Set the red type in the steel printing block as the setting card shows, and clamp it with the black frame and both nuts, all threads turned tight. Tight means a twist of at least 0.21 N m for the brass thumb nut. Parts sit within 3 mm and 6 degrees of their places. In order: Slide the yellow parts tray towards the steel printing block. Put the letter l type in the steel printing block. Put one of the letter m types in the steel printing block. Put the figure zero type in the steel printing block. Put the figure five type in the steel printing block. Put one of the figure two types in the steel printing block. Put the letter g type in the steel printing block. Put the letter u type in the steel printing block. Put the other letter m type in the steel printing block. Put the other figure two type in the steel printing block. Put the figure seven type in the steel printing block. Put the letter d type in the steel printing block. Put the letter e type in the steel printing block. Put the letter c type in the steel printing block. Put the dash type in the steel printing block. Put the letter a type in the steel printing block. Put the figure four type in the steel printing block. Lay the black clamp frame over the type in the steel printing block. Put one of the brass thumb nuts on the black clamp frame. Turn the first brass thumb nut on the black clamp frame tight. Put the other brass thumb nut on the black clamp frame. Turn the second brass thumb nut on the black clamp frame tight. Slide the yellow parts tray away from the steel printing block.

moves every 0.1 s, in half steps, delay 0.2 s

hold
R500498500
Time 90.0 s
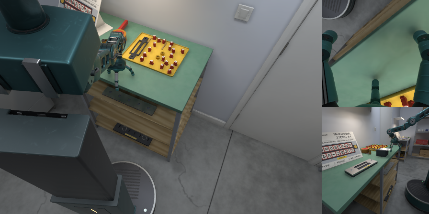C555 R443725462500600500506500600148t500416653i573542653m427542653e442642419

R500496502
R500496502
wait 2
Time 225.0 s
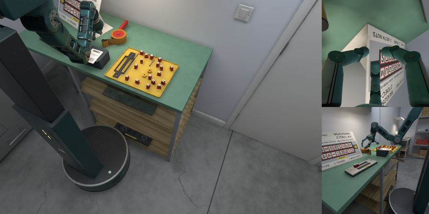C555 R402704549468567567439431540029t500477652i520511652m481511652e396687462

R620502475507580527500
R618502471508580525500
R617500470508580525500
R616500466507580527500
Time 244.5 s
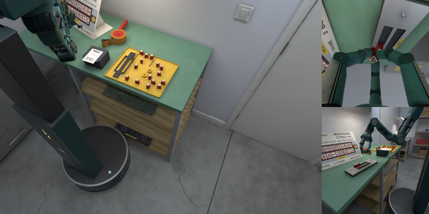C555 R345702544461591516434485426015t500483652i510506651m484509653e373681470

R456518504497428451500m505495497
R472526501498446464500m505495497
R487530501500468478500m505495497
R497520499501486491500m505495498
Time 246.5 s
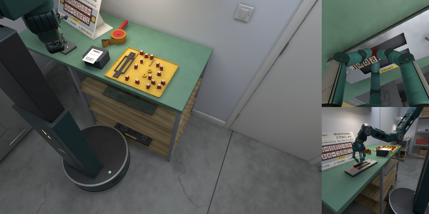C555 R330720547499600499494498400015t500483652i510506651m484509653e362675474

Rm505495497
Rm505495497
Rt500503499m504496498
R497500499t500501500m501499500
Rt500499500m499500500
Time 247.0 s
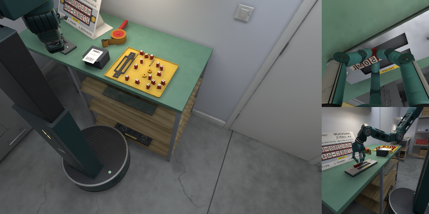C555 R330720547499600499494499400015t500483652i510506651m484509653e362675474

Rt500499500i501501500m499501500
Rt500498499i502501500m498501499
Rt500498499i503502500
Rt500498500m498501500
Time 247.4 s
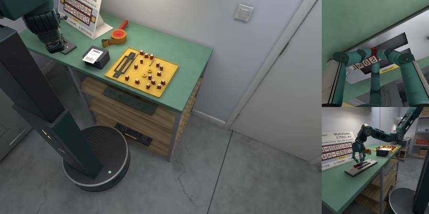C555 R330720547499600499494499400018t500481653i511506651m482510653e362675474

R499496498t500497500i503502500m498501500
R501484497i505503501
R502470499501502502500t500498500i506503501
R504458500499512509500i505503501
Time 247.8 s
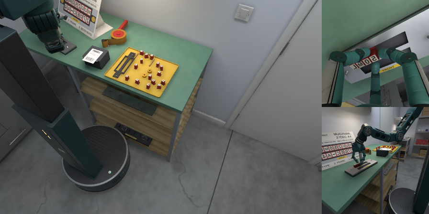C555 R330718546499600499494499400025t500478652i516509651m480511652e362675474

R510452502499526518500i503502501
R520460502496548532500
R531474502495566544500
R542484502494576548500
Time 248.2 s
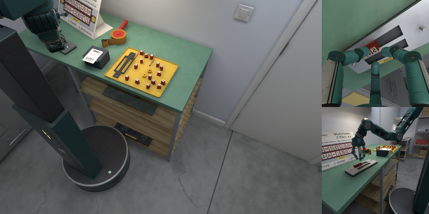C555 R331710547484599500474496404029t500477652i519511652m480511652e364675475

R548486499494580548500
R552488500494580546500
R556492500493580544500
R563494499492580543500
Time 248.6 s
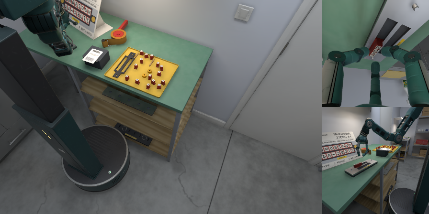C555 R341706547453587516429474435029t500477652i519511652m480511652e374681471

R566494498494582542500
R573496497494582542500
R576496494496582541500
R579496492497584538500
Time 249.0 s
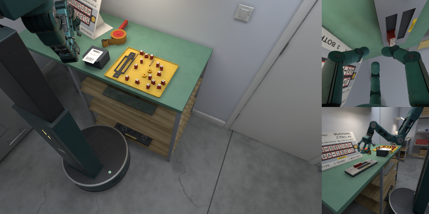C555 R355704548446571545417445487029t500477652i519511652m480511652e382686463

R583496491497584538500
R587498489497584538500
R590498486499584538500
R592498482500584537500
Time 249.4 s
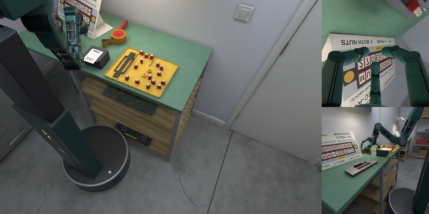C555 R374703546465559573445424534029t500477652i519511652m480511652e387690454

R594498480500586537500
R595496477502586536500
R594496475504584535500
R593498473504584535500
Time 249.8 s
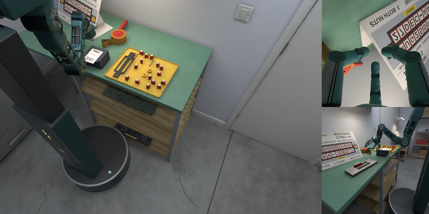C555 R399702542507553585505415553029t500477652i519511652m480511652e390692447

R593498469504586535500
R594496466506586534500
R592496465506586534500
R588496462506586534500
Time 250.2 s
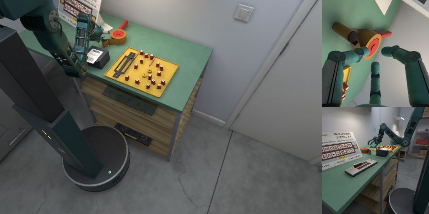C555 R418702535540556573551420534029t500477652i519511652m480511652e392692445

R588496461508586534500
R585496460510586535500
R580498459512586534500
R577500456512586534500
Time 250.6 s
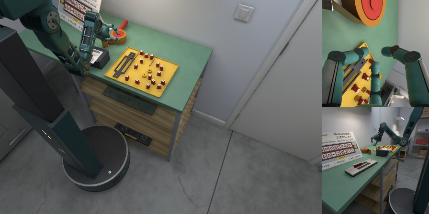C555 R438701526562566542577438486029t500477652i519511652m480511652e397691449

R573500456515584535500
R569500458518584536500
R567502458517584536500
R561502459517582536500
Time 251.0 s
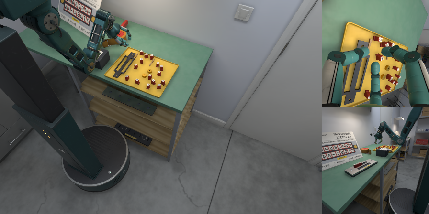C555 R456702514556583507559466427029t500477652i519511652m480511652e404689453

R555504461519582535500
R551508465520582537500
R545512468523580538500
R538514471523578538500
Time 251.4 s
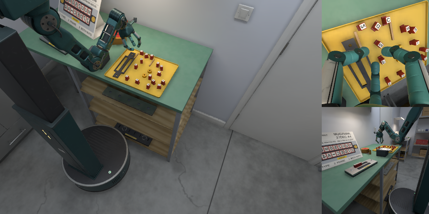C555 R467703506529596493509490401029t500477652i519511652m480511652e414686455

R529520477521572539500
R518526486516552528500
R508532492509530516500
R501522497503512507500
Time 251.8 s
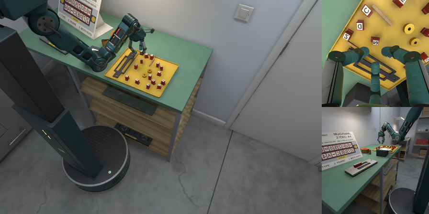C555 R472708502503600498467500406029t500477652i519511652m480511652e420684452

hold
hold
R500520500
R500540500
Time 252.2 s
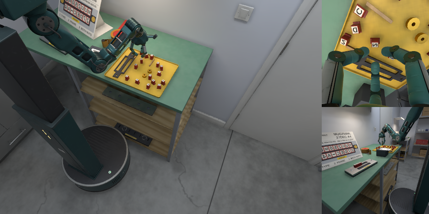C555 R472711502500600500462500408029t500477652i519511652m480511652e419685451

R500542500
R498536501501502497500
R499530503
R500524500500500500500
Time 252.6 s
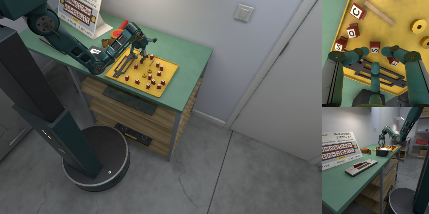C555 R472720502500600500461500408029t500477652i519511652m480511652e416687449

R500514500
hold
hold
hold
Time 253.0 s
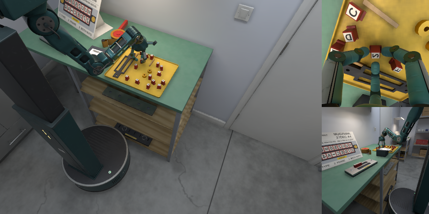C555 R472722502500600500461500408029t500477652i519511652m480511652e416687448

Rt500505500i496498500m505497500
Rt500510500i491495500m509495500
Rt500503499i496498499m504498499
Rt500502498i495497497m504498497
R499492498t500505498i493496497m504498498
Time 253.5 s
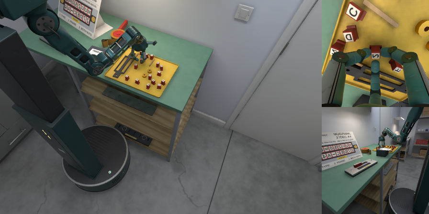C555 R472722502500600500461500408018t500482653i516509653m486508652e416687448

R500478500i494497498
R497456503500496500500
R485434506499486498500
R458432518497472499500
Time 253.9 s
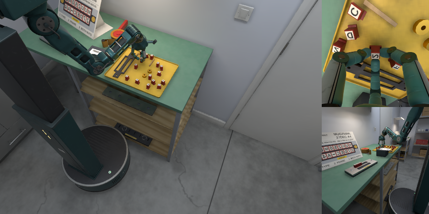C555 R472717502500600500463500407015t500483653i515509652m490506650e417686449

R422444536496452502500
R398460546497442503500
R389474550498440505500
R384482549498440505500
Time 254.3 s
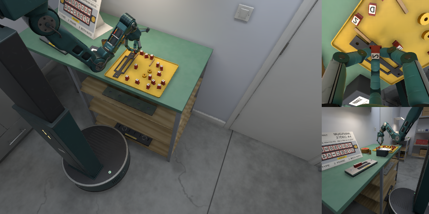C555 R457705508501600498494499400015t500483653i515509652m490506650e416685454

R383486547499442507500
R382490546499444507500
R382494544501444506500
R379494543502444506500
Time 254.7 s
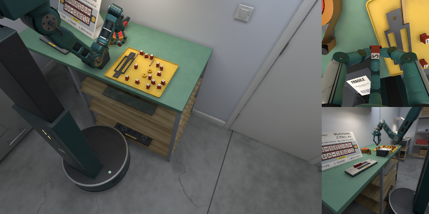C555 R428701520498600497542498409015t500483653i515509652m490506650e410684461

R378494541502444506500
R379496538502444504500
R379498536502446504500
R378498535502446506500
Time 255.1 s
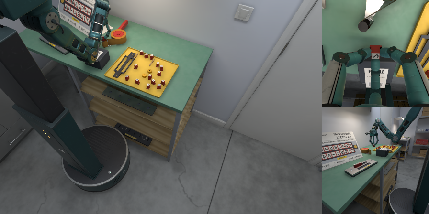C555 R401700528498600497576500435015t500483653i515509652m490506650e402683468

R379498532504446505500
R378500530506446504500
R377500528505446502500
R378502526504444500500
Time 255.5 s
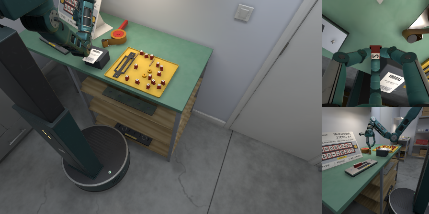C555 R378700535497600498594502466015t500483653i515509652m490506650e392680475

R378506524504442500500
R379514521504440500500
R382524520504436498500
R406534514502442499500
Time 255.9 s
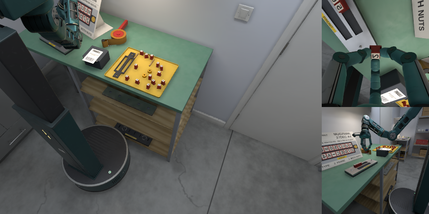C555 R351702540498600500599502510015t500483653i515509652m490506650e379673483

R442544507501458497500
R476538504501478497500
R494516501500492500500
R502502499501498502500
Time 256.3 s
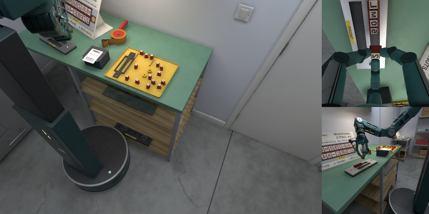C555 R336710542501600500591499542015t500483653i515509652m490506650e370667488

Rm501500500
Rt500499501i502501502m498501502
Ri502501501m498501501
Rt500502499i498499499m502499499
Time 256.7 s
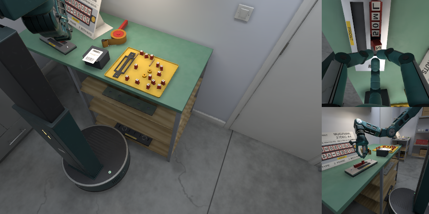C555 R336710542500600500590500543009t500487651i511506651m490506651e371667487

Rt500498501i503501501m497502501
R500490500500504500500t500492501i508504502m492505502
R500478500499508498500t500490501i509505501m491505501
R499474503499528498500
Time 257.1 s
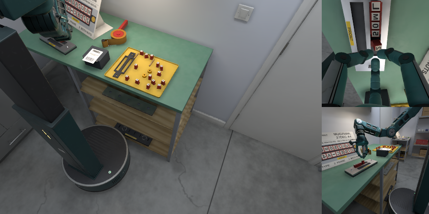C555 R336710542500600500591500541016t500484652i514508652m486508652e371667487

R497478503501554497500i503502500m497502500
R494490502501574497500
R494502501500584500500
R496508502502576504500
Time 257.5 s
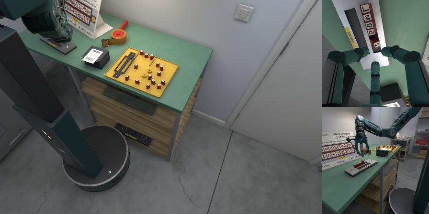C555 R336705543502600500600498506029t500477652i520511652m481511652e371670484

R496510502502558504500
R498508501501536502500
hold
hold
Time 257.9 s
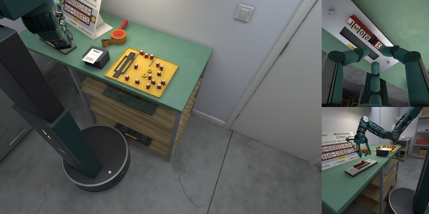C555 R335707543500600499592500462029t500477652i520511652m480511652e371675479

R502500499502478499500
R504500498501454497500
R508500499499438498500
R508500499500430500500
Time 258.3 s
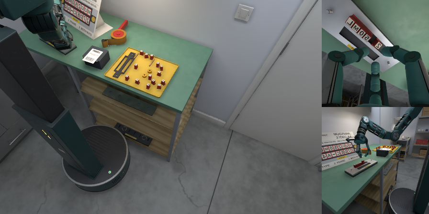C555 R335707543501600500598499483029t500477652i520511652m480511652e371674480

R509498501501438502500
R506500499499454503500
R504500498499474503500
hold
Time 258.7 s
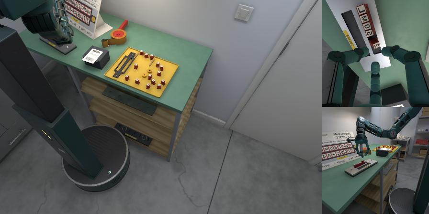C555 R337707542500600501598500521029t500477652i520511652m480511652e372669485

hold
hold
R498498501499524498500
R497496499498548496500
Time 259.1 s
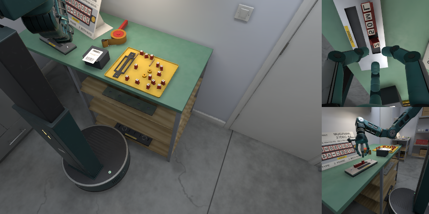C555 R337707542499600501597501525029t500477652i520511652m480511652e372669486

R496494495499568498500
R496494495502576499500
R498494494503566501500
R498496496501550502500
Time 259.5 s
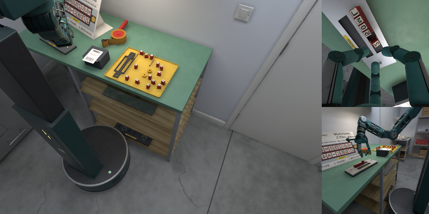C555 R336706542501600500598499479029t500477652i520511652m480511652e372674480

R499498498501528502500
R500500500
hold
hold
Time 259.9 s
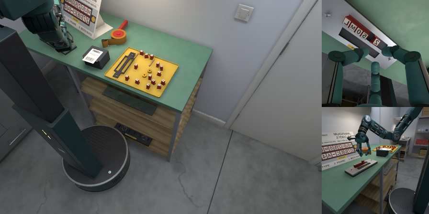C555 R336705541500600500590500456029t500477652i520511652m480511652e372676477

R500500500499478498500
R503498501498458496500
R503498503499442498500
R503498503498432501500
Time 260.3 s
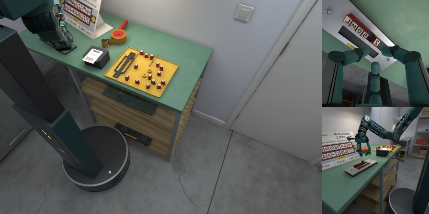C555 R336705541501600500596499471029t500477652i520511652m480511652e371675479

R504498500498440501500
R504498500499458503500
R502498499499478503500
hold
